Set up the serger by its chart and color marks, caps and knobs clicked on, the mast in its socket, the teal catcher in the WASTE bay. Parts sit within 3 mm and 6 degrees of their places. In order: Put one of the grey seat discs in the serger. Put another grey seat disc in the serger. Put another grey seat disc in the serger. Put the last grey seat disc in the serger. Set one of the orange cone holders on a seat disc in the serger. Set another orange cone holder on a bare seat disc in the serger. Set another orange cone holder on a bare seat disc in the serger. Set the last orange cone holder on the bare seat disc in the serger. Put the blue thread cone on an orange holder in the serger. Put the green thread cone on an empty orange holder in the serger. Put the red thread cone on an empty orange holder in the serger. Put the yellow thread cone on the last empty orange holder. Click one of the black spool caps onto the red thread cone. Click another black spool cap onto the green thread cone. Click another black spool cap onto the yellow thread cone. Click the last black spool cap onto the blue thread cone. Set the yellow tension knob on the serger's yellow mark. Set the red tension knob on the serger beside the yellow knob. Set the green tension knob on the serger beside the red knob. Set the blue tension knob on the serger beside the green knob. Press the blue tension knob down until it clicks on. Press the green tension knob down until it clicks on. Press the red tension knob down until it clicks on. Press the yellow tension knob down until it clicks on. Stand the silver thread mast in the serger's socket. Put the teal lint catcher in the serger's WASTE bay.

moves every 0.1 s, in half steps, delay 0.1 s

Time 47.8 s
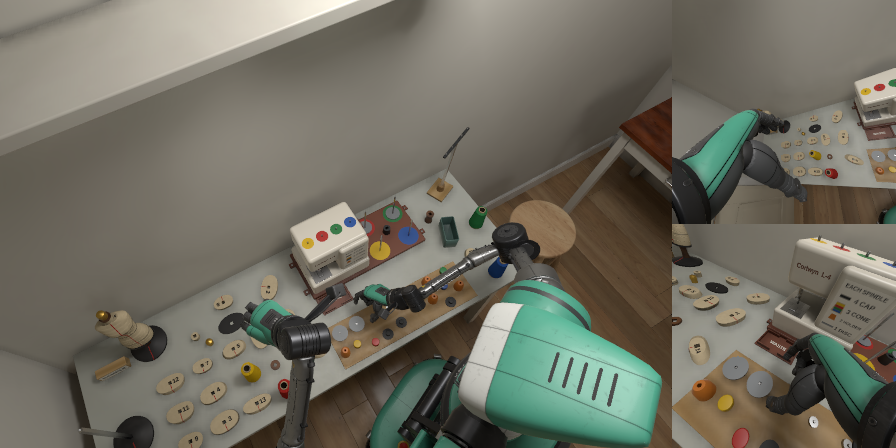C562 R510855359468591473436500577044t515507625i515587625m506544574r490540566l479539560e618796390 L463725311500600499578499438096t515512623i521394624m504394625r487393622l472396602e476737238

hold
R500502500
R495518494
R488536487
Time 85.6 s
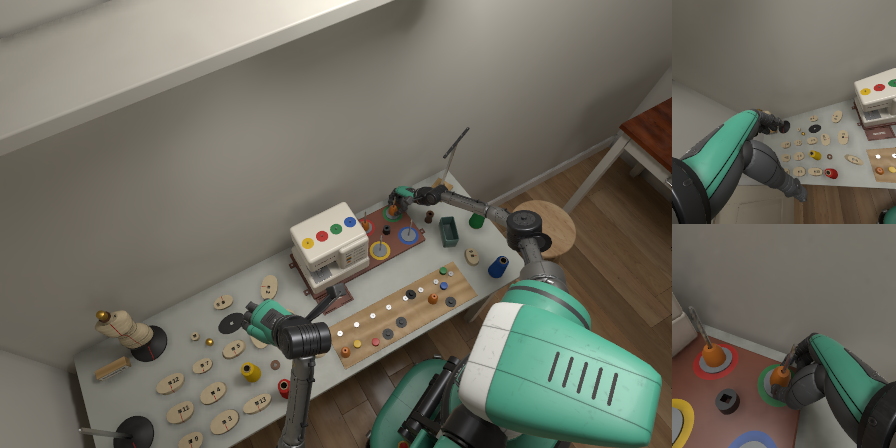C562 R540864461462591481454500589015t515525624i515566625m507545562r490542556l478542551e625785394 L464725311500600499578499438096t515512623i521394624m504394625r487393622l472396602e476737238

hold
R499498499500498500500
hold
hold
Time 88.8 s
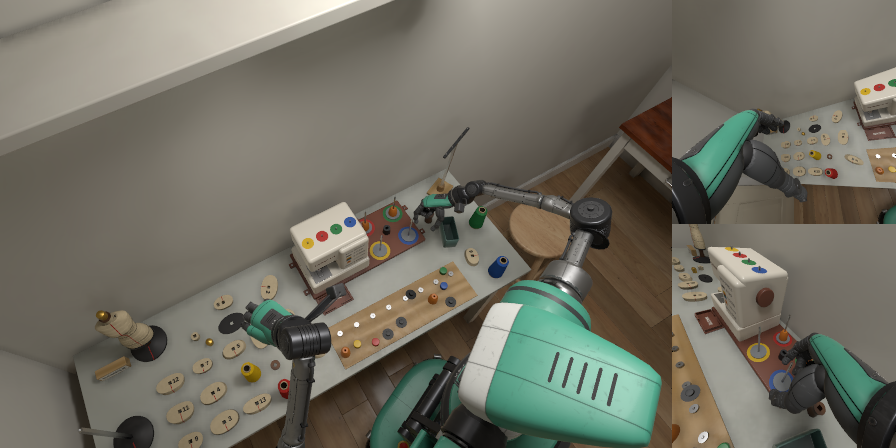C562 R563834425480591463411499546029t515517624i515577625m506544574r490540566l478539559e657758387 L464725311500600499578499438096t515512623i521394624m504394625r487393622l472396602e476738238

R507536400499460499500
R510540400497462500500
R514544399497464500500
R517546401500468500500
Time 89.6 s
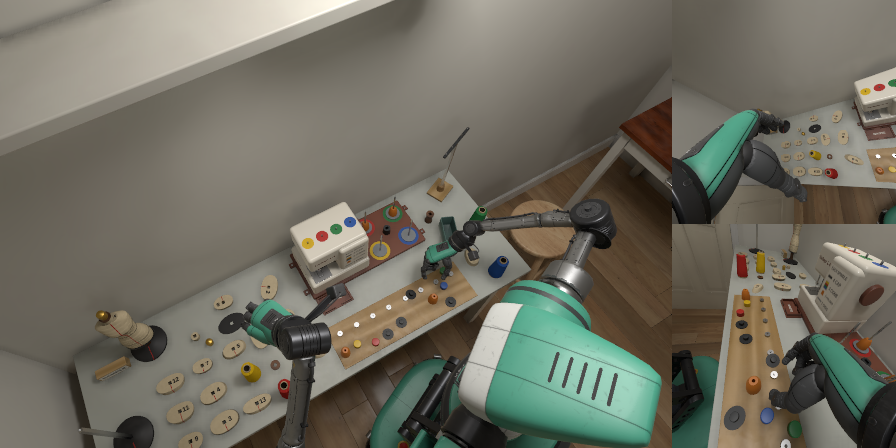C562 R570852386498591458400499504029t515517624i515577625m506544574r490540566l478539559e658758386 L464725311500600499578499438096t515512623i521394624m504394625r487393622l472396602e476738238

R503504492500500500500
R500500500
hold
hold
hold
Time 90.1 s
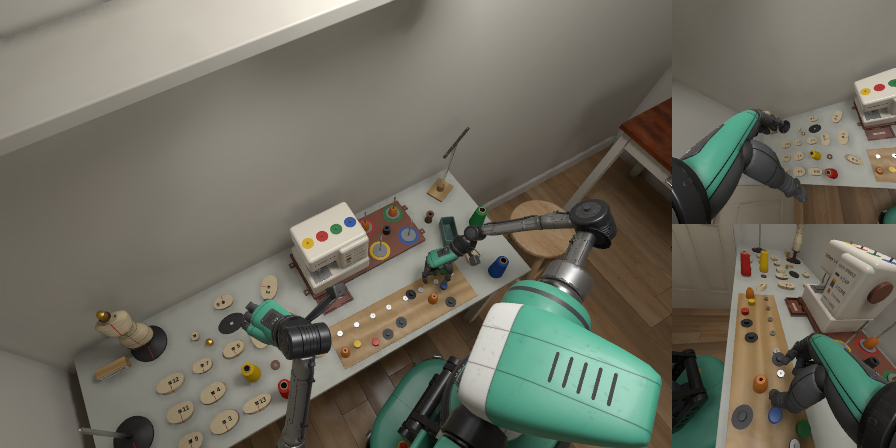C562 R570853384498591458400500503029t515517624i515577625m506544574r490540566l478539559e658758386 L464724311500600499578499438096t515512623i521394624m504394625r487393622l472396602e476738238

R500520489
R499544479
R499558470
R499558470
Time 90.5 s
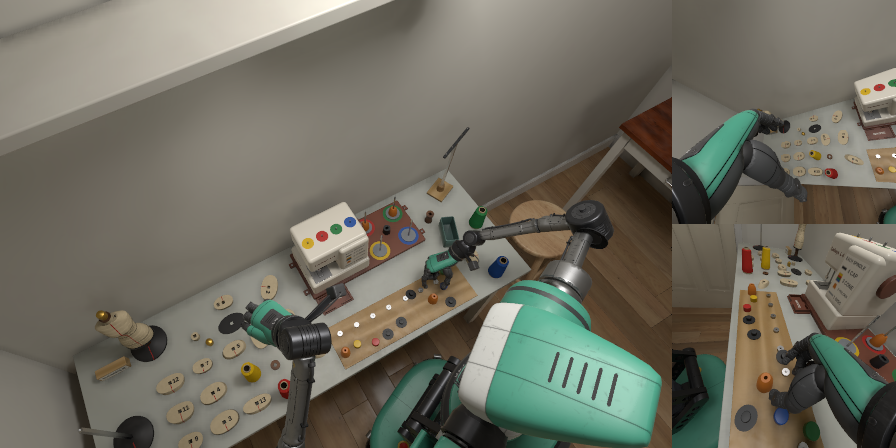C562 R570859381498590457400500503029t515517624i515577625m506544574r490540566l478539559e657761387 L464725311500600499578499438096t515512623i521394624m504394625r487393622l472396602e476738238

R501552475
R501540480
R500522489
R500508494
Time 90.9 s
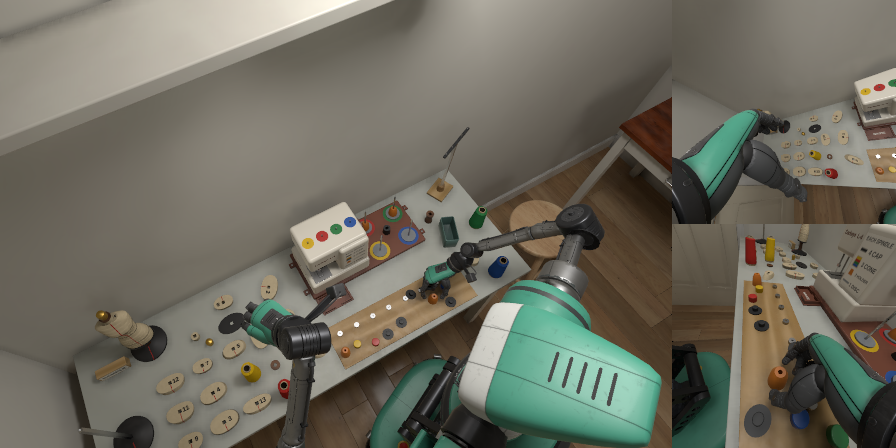C562 R570870376498590457400500504029t515517624i515577625m506544574r490540566l478539559e654768388 L464725311500600499578499438096t515512623i521394624m504394625r487393622l472396602e476738238

hold
hold
Rt500502500i500497500
Rt500508500i500492500
Rt500512500i500488500
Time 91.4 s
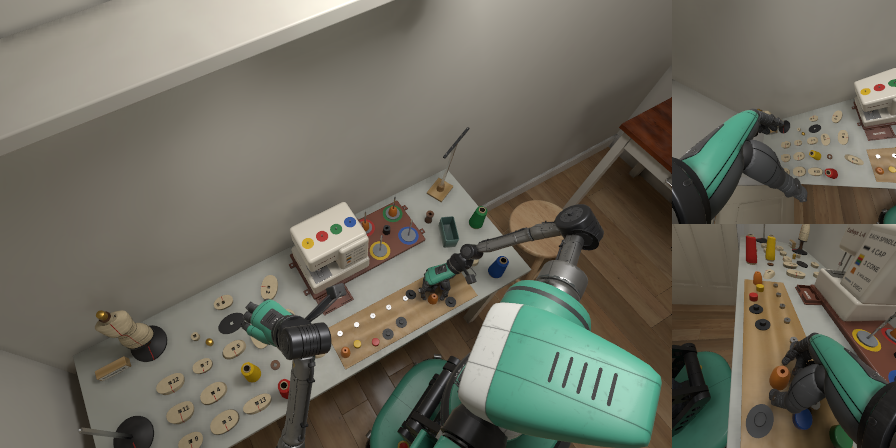C562 R570870375498591458400500504027t515518624i515575625m506544574r490540566l478539559e654768388 L464725311500600499578499438096t515512623i521394624m504394625r487393622l472396602e476738238

Rt500511500i500488500
Rt500510500
Rt500503499i501494498m500500499
R500500500t501509497i502488496m500500497r500500497l501500498
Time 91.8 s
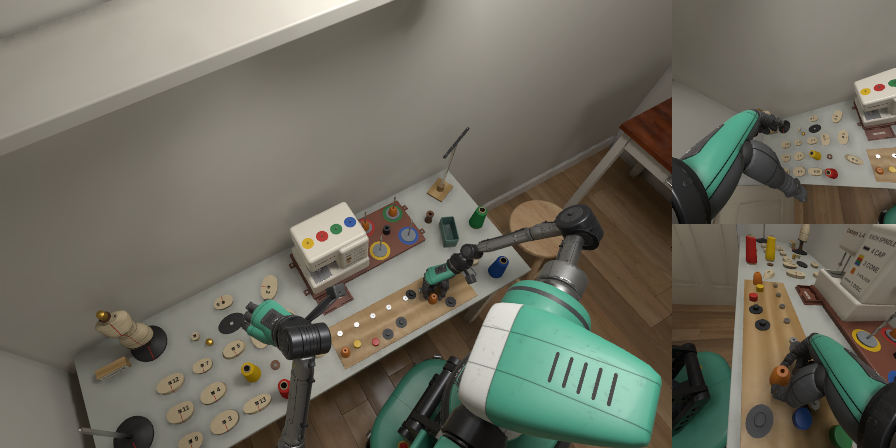C562 R570870375498591458400500504016t515525625i515568626m506544574r490540566l478539559e654768388 L464724311500600499578499438096t515512623i521394624m504394625r487393622l472396602e476738238

Rt502515495i503483494
R500496500m500500497r500500497l501500497
R497476503t501519495i502484495m500500497r500500497
R491452508500504500500t501518495m500500497l500500498
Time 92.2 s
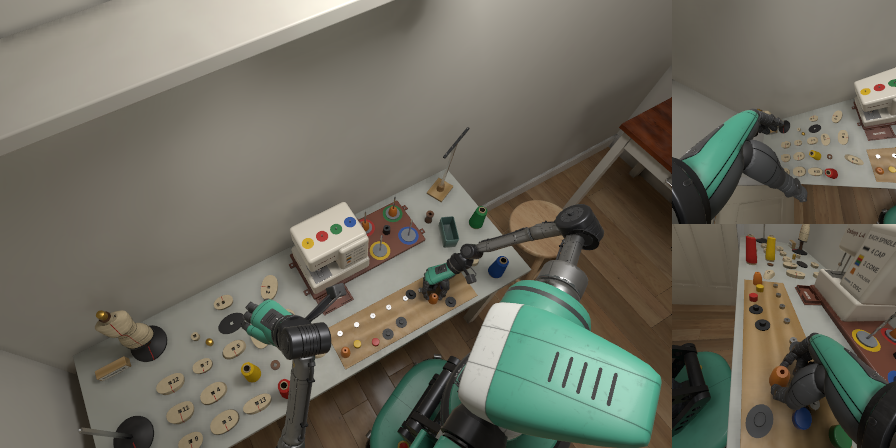C562 R570869375498591457400500503015t515525624i516566625m506544571r490540562l479540557e654768388 L464725311500600499578499438096t515512623i521394624m504394625r487393622l472396602e476738238

R478432526500514500500m500500497r500500497l500500498
R462422541500526500500
R453426552500534500500m500500497r500501497l500501498
R450434555500536500500
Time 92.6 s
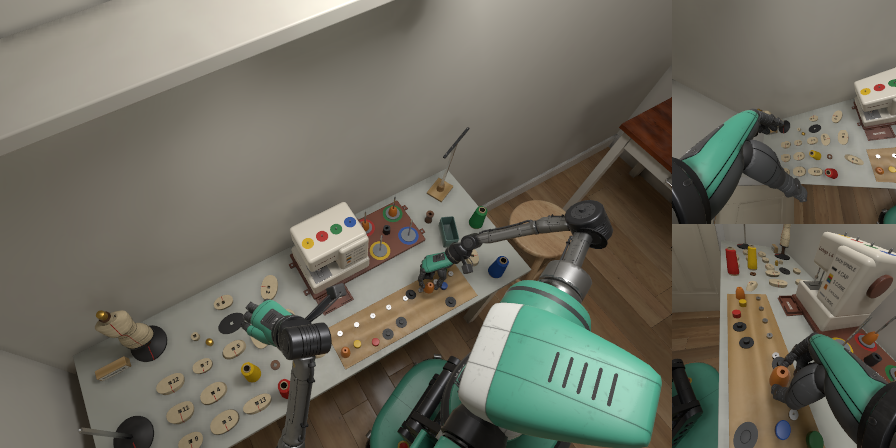C562 R564855382493591458401500517015t515525624i515566625m506544567r491540559l479540554e657761387 L464724311500600499578499438096t515512623i521394624m504394625r487393622l472396602e476738238

R452442554500538500500m500500497l500501498
R452446551500538500500m500500497r499501498l500501498
R453448550501538501500
R453450550501540501500
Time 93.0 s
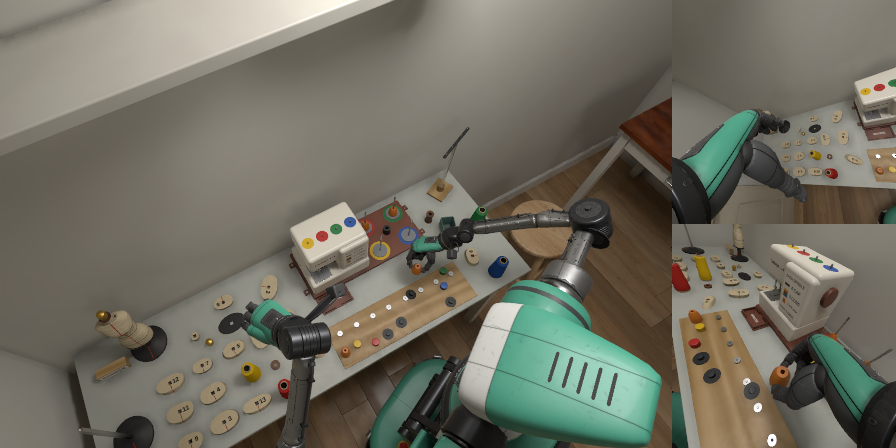C562 R553842394482591462410500543015t515525624i515566625m506544564r490541557l478541552e657759387 L464725311500600499578499438096t515512623i521394624m504394625r487393622l472396602e476738238

R453450552499540501500m500501499r500502499
R452452554499540501500
R446458559500538500500
R442466566501538501500e461536520
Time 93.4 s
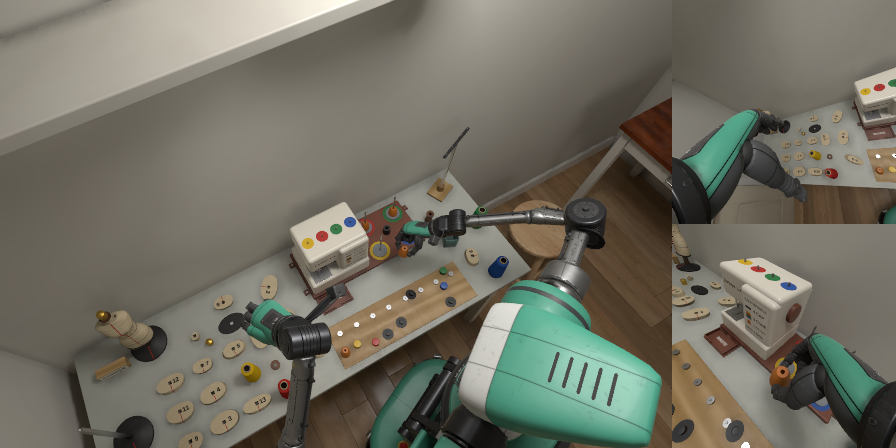C562 R542832405472591468426500567015t515525624i515566625m506545562r490543556l478541551e655761388 L464724311500600499578499438096t515512623i521394624m504394625r487393622l472396602e476738238

R437484570501536501500e448542524
R437506568500530500500
R455530548501518499500
R474536530
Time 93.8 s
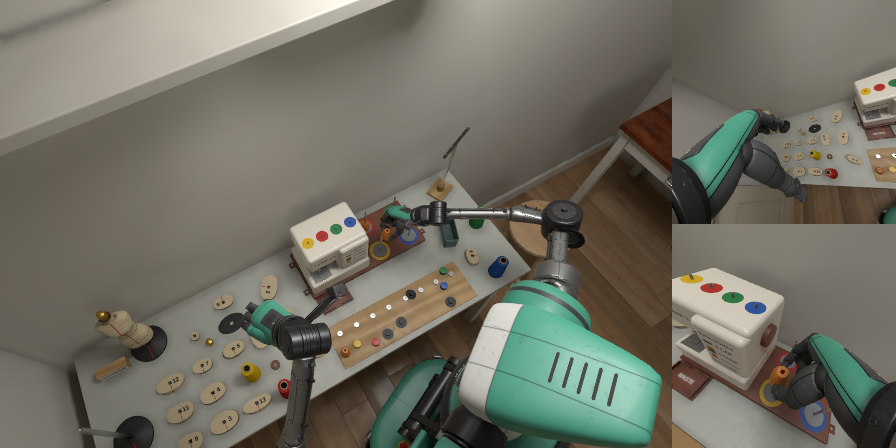C562 R529830420465590476443500582015t515525624i515566625m506545562r490543556l478541551e644770393 L464725311500600499578499438096t515512623i521394624m504394625r487393622l472396602e476738238

R491526514500502500500
hold
hold
hold
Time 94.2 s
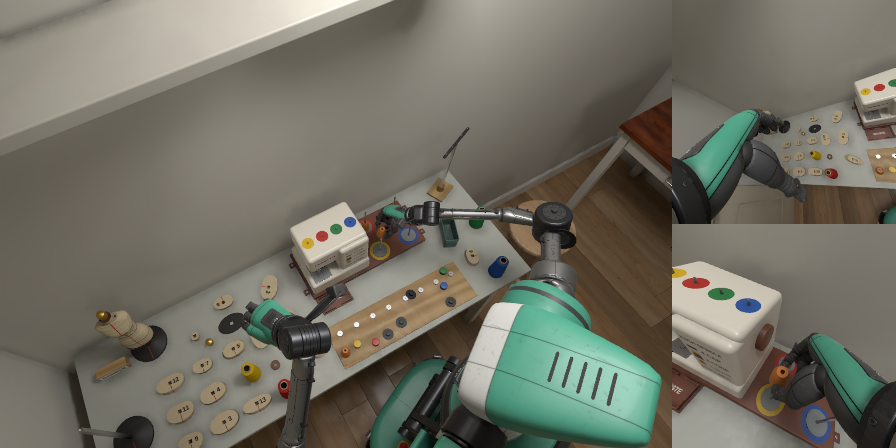C562 R527834422465591476444500583015t515525624i515566625m506545562r490543556l478541551e640774394 L464724311500600499578499438096t515512623i521394624m504394625r487393622l472396602e476738238

R501510499
R501520499499500499500
R501524499
R501524499499500499500
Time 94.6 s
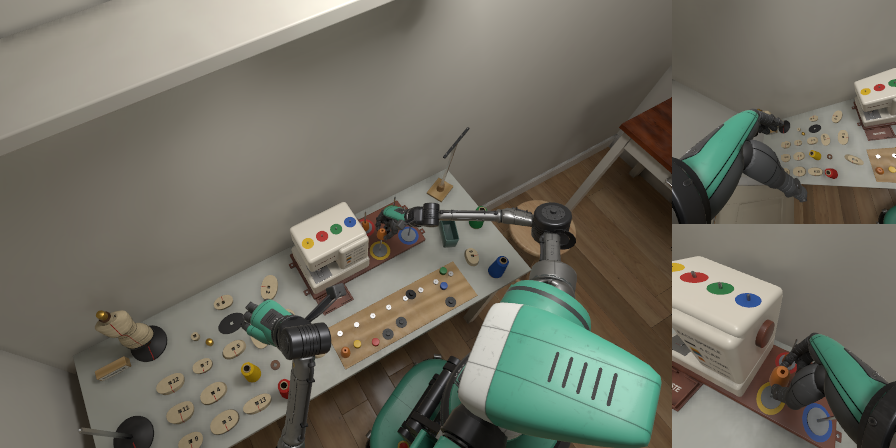C562 R527837422465591476444501583015t515525624i515566625m506545562r490543556l478541551e639775394 L464725311500600499578499438096t515512623i521394624m504394625r487393622l472396602e476738238

R500538497
R499556499
R499574499
R499582499
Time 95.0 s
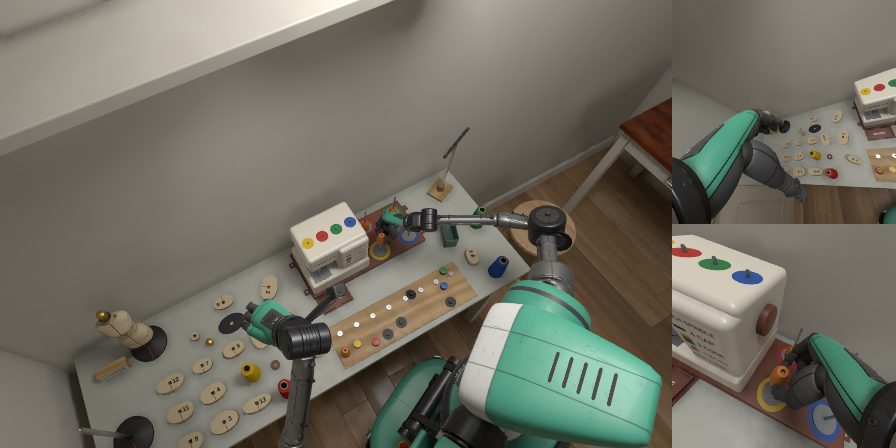C562 R527847422466591475444501583015t515526624i515566625m506545562r490543556l478541551e638778394 L464724311500600499578499438096t515512623i521394624m504394625r487393622l472396602e476738238

R500578497
R500566497
R500548497
R500532497
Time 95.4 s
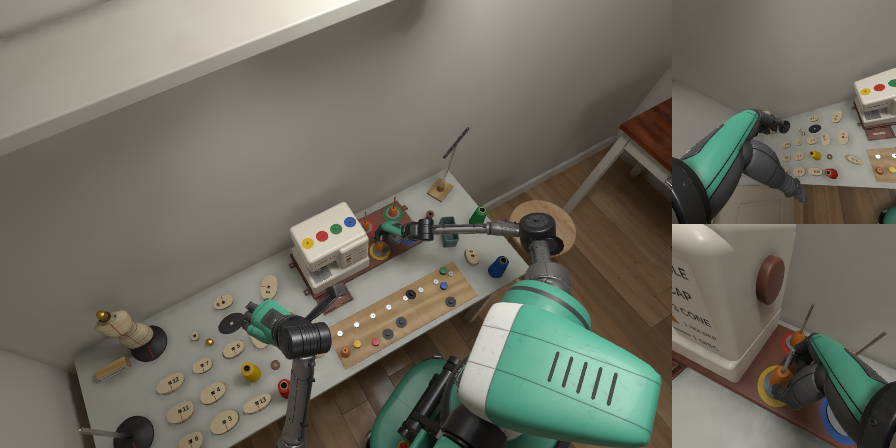C562 R527863422466591475444501583015t514526624i515567625m506545562r490543556l478541551e634786392 L464725311500600499578499438096t515512623i521394624m504394625r487393622l472396602e476738238

R500516497
Rt504517496
hold
hold
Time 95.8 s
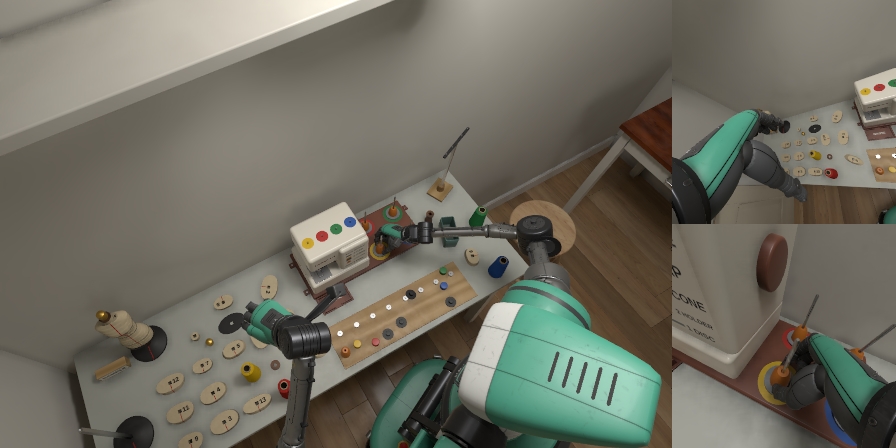C562 R527866422465591476445501583015t514526624i515567625m506545562r490543556l478541551e633788392 L464725311500600499578499438096t515512623i521394624m504394625r487393622l472396602e476738238

R499498499t501508498i501491498
Rt499500500i500499500
Rt499499500i500501500
Rt499498500i500501500
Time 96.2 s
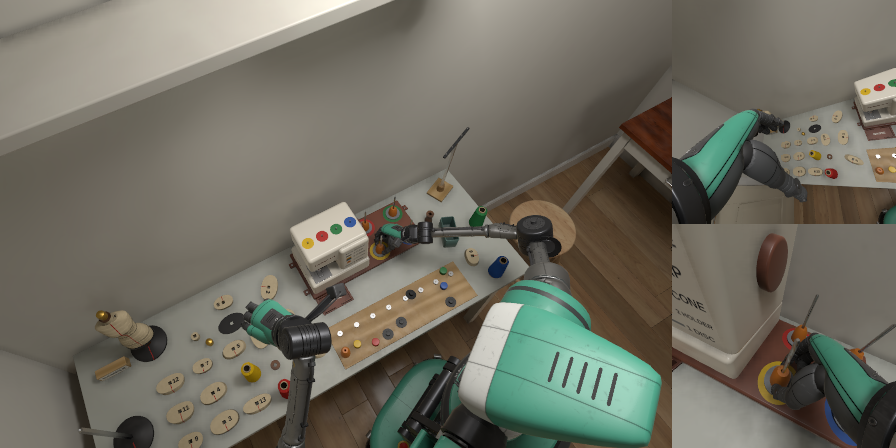C562 R527866422465591476445501583017t515525624i515568625m506545562r490543556l478541551e633788392 L464725311500600499578499438096t515512623i521394624m504394625r487393622l472396602e476738238

Rt500498500i500501500
Rt500497500i500502500
Rt500494500i500508500m500499504r500498504l500499502
Rt501494500m500498507l501498505
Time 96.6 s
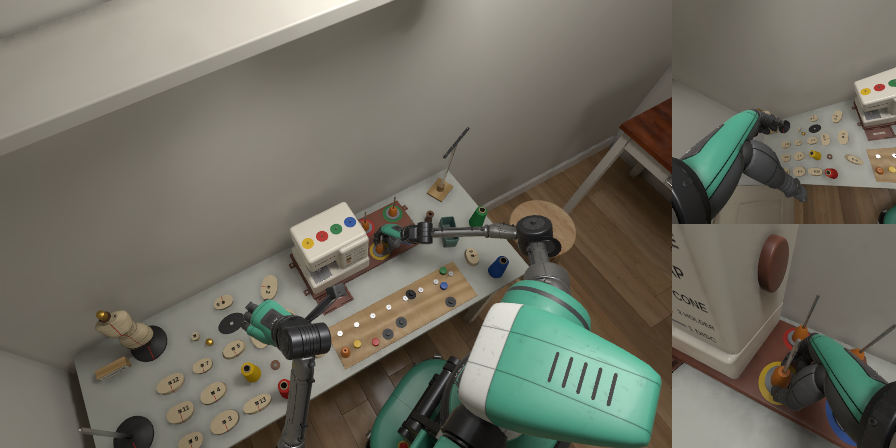C562 R527866422465591476445501583020t514523624i514570625m506545562r490543556l478541551e632788392 L464725311500600499578499438096t515512623i521394624m504394625r487393622l472396602e476738238

Ri501505500m500499509r500498507l500499504
hold
Rm500500505r500500504l500500502
Rm500500503r500500502
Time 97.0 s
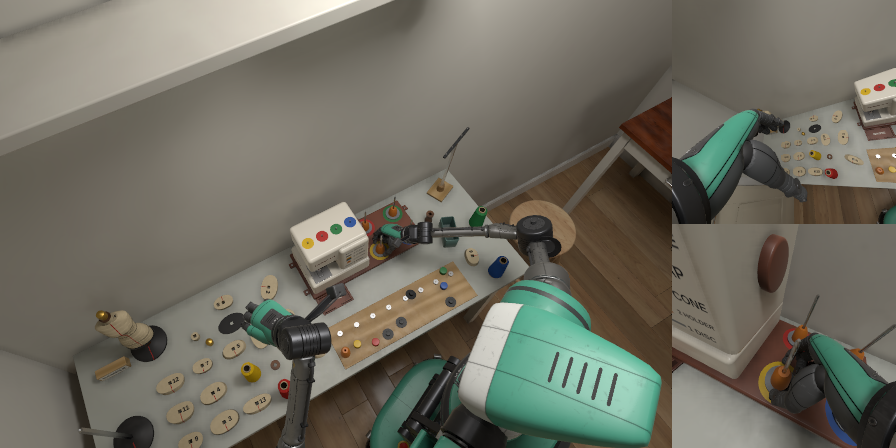C562 R527866422465591476445501583028t515517624i515577625m506543572r490540563l478540556e633788392 L464725311500600499578499438096t515512623i521394624m504394625r487393622l472396602e476738238

R506490503r500500502l500500502
R511472509r500500502l500500502
R517452512
R524436513
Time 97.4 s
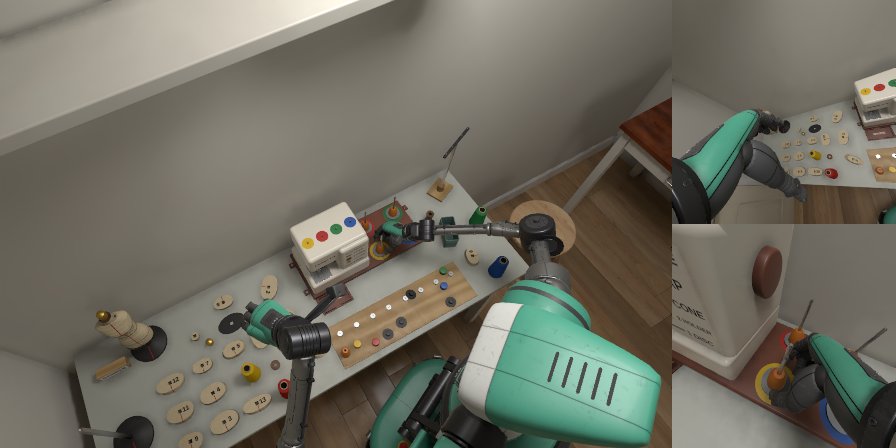C562 R528862423465591476445501583028t515517624i515577625m506543574r490541566l478540558e634786392 L463725311500600499578499438096t515512623i521394624m504394625r487393622l472396602e476738238

R528422512
R531408509500498500500l501499501
R527406497500496500500
R521412475
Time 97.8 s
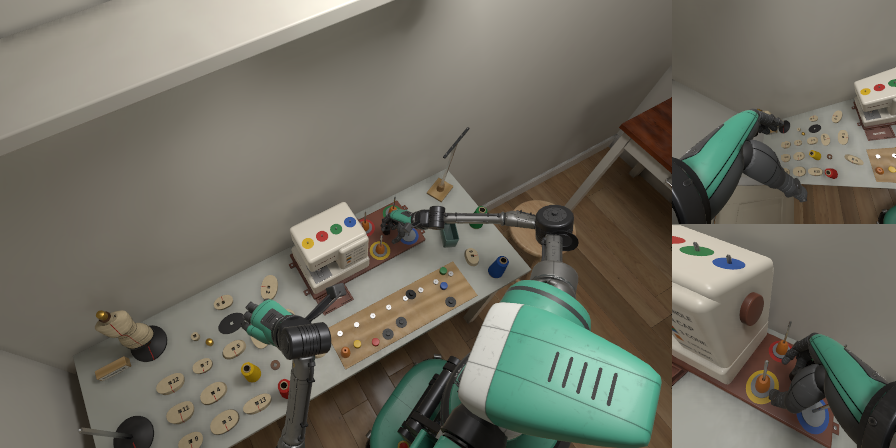C562 R534844425465591476444501583028t515517624i515577625m506543574r490541566l479539559e642776393 L464725311500600499578499438096t515512623i521394624m504394625r487393622l472396602e476738238

R506430448499496501500
R491454421499496501500
R479478405500494500500
R472496400e487508504
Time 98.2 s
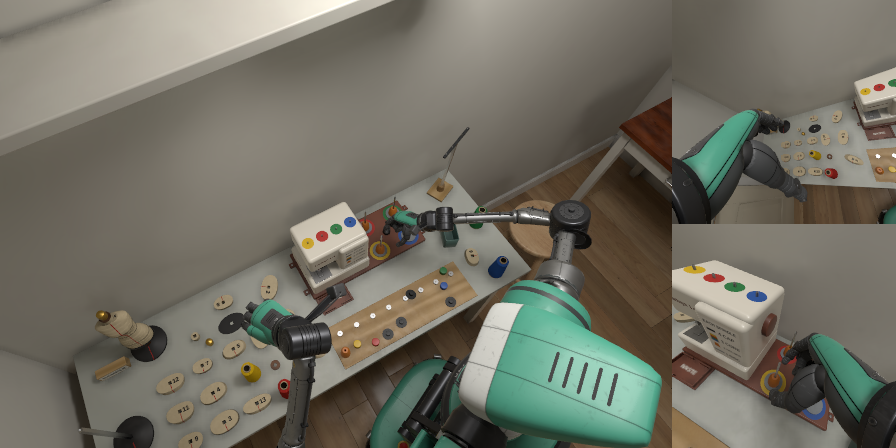C562 R535832415465590475442500582028t515517624i515577625m506543574r490541566l479539560e648768392 L464724311500600499578499438096t515512623i521394624m504394625r487393622l472396602e476738238

R465508399499494499500e477520508
R460514400499494501500
R462522401500494500500
R460522403500496500500
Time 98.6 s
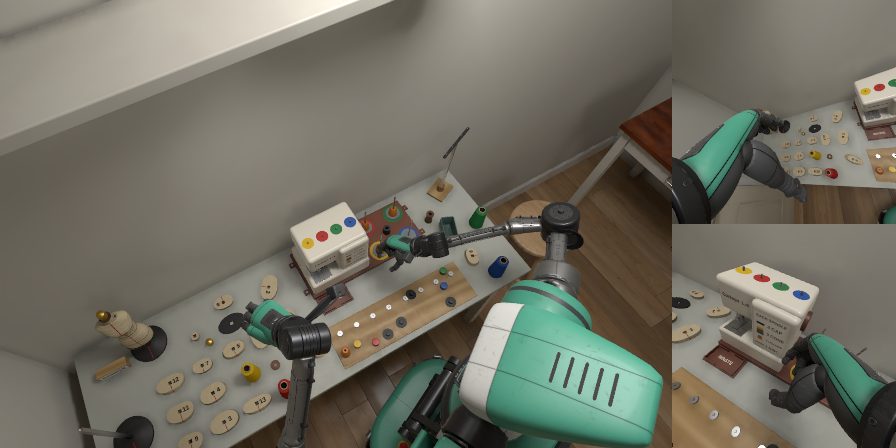C562 R528833393467591474439500579028t515517624i515577625m506543574r490541566l479539560e644772393 L464725311500600499578499438096t515512623i521394624m504394625r487393622l472396602e476737238

R457520403500496500500
R457520403500494500500
R456520404501494501500e437558494
R456522404e430558490
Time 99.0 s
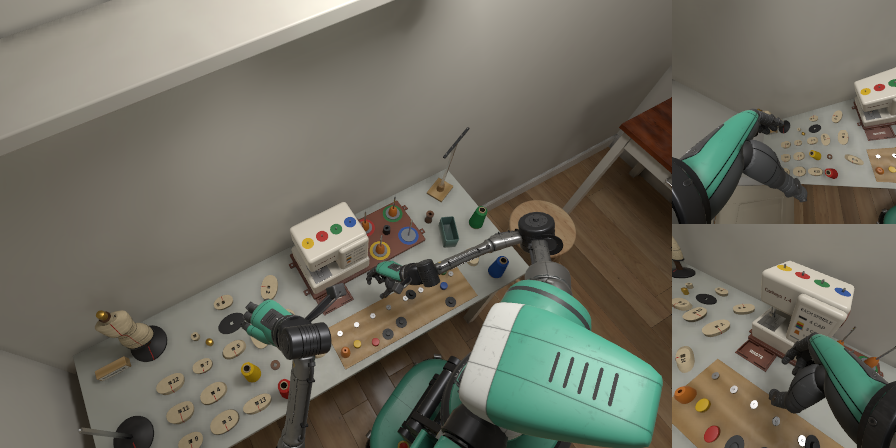C562 R519838369468591473436500577028t515517624i515577625m506543574r490541566l479539560e633785393 L464725311500600499578499438096t515512623i521394624m504394625r487393622l472396602e476737238

R453522407500496500500
R452524408500496500500
R452532411500496500500
R451540417e429550460
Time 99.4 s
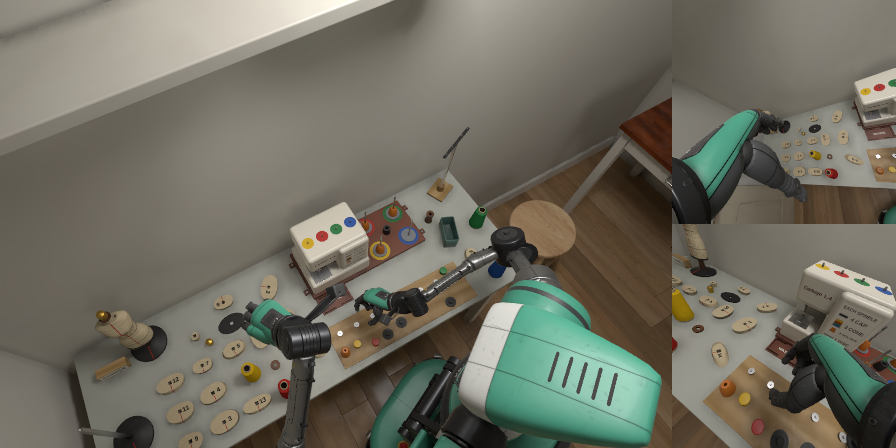C562 R510842352468591472434500575028t515517624i515577625m506543574r490541566l479539560e617798389 L464724311500600499578499438096t515512623i521394624m504394625r487393622l472396602e476737238

R459542431500498500500e442538462
R470538454e461528471
R484530474
R493514490
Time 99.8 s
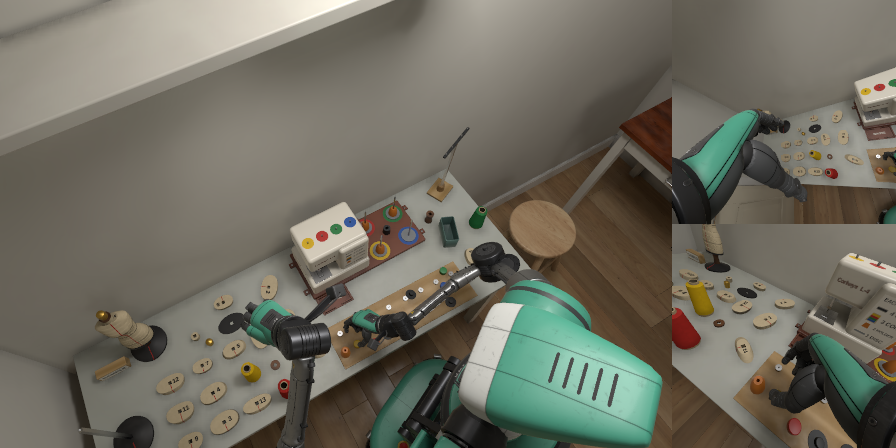C562 R501852336469591472433500574028t515517624i515577625m506543574r490541566l479539560e604807380 L463725311500600499578499438096t515512623i521394624m504394625r487393622l472396602e476737238

hold
hold
hold
R492520494
R485544487
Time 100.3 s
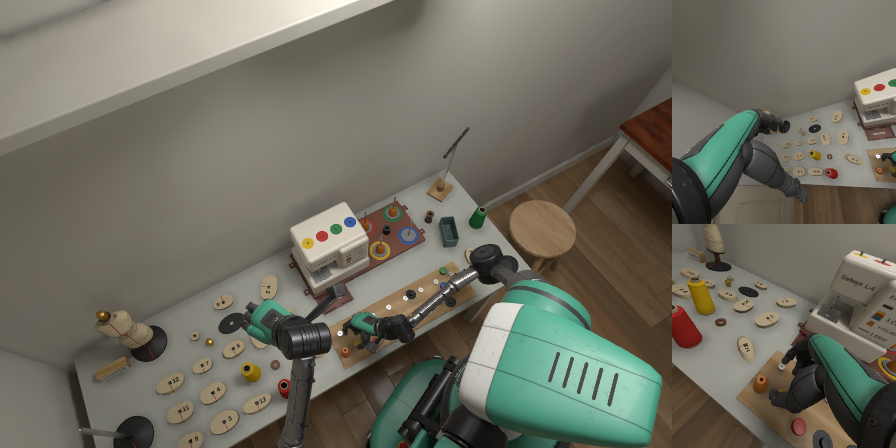C562 R500853335469591472433500574028t515517624i515577625m506543574r490541566l479539560e603808379 L464724311500600499578499438096t515512623i521394624m504394625r487393622l472396602e476737238

R482558481
R481558482
R482552484e482514478
R486542485
